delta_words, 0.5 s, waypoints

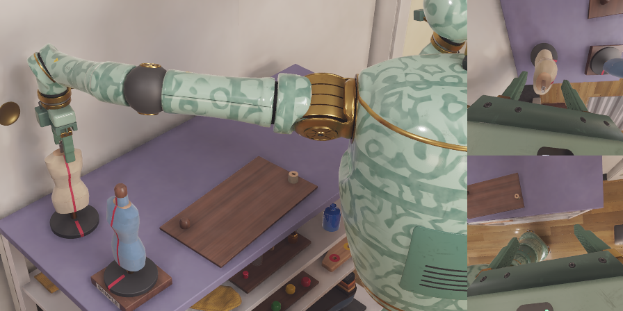R 419 850 1402, -30 92 24, 62 0 78, 110. L -375 948 1280, 0 100 0, 48 -1 -88, 69. Base. Camera 1173, 0 60 80, 100 0 0

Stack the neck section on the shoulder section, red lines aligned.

R right 1 up 1 tipaway 0 L right 79 away 20 ccw 19 close 3 B500500500
